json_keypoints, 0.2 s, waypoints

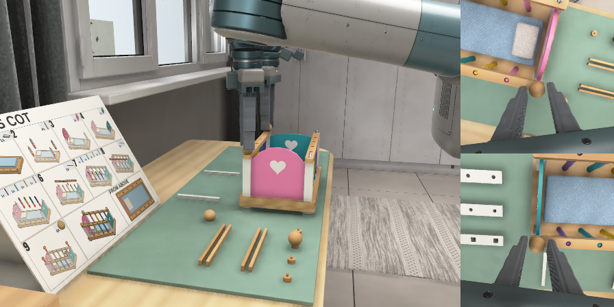R 541 -189 160, -1 0 -100, 9 100 0, 33. L 540 82 166, 0 -1 -100, -38 92 -1, 33. Base. Camera 343 985 374, 25 -94 -24, -97 -25 0
{"right": {"points": [541.7, -188.3, 279.9, 538.6, -214.8, 160.0, 543.4, -162.5, 159.8]}, "left": {"points": [540.5, 82.5, 285.8, 530.1, 106.3, 165.7, 550.3, 57.1, 166.0]}, "base": [0.0, 0.0, 0.000]}

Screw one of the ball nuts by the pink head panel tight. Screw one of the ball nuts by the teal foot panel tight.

{"right": {"points": [542.0, -187.8, 279.4, 555.7, -210.6, 159.5, 527.3, -166.4, 159.4]}, "left": {"points": [540.3, 82.5, 285.9, 517.3, 94.9, 165.8, 563.5, 68.6, 166.0]}, "base": [0.4, 0.9, 0.000]}
